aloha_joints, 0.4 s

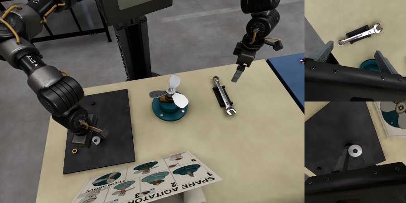R joints 100 40 -118 73 -71 13 -115, 594 -419 100, 0 0 -100, 85 -52 1, 34. L joints 118 15 -139 84 -52 30 -164, 606 225 178, 0 0 -100, 62 -78 0, 110. Torso joints 755. Camera 908 -285 732, -50 19 -85, 43 90 -5
[2.056, 0.265, -2.425, 1.470, -0.901, 0.532, -2.859, 1.00, 1.746, 0.705, -2.063, 1.283, -1.242, 0.228, -2.007, 0.31, 0.755]

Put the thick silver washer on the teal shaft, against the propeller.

[2.057, 0.266, -2.425, 1.469, -0.900, 0.532, -2.859, 1.00, 1.816, 0.600, -2.030, 1.512, -1.266, 0.217, -1.714, 0.27, 0.755]
